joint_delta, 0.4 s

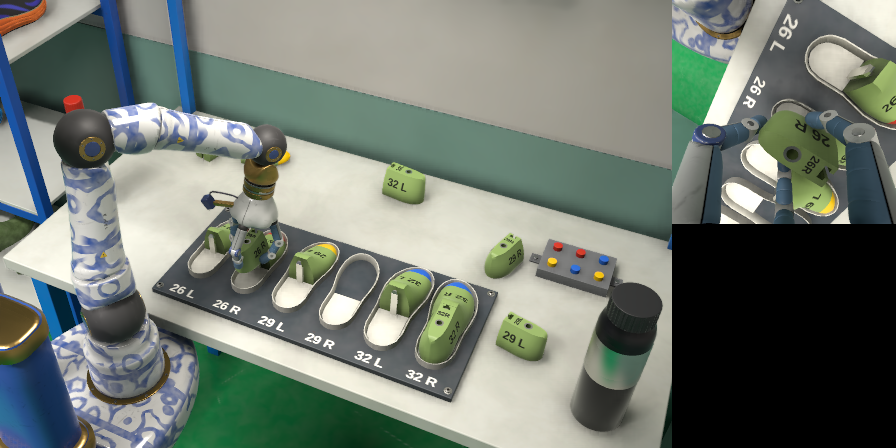R joints -59 10 -93 116 9 78 -39, 310 -131 91, -21 12 -97, 98 2 -20, 50, tips 0 -30 146, 32 17 146, -28 17 146. Torso joints 506. Base. Camera -652 -771 1156, 69 32 -65, 42 -91 1

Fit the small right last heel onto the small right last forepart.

R602523606497502501504485t501514495i464487482m531491487 B500500500
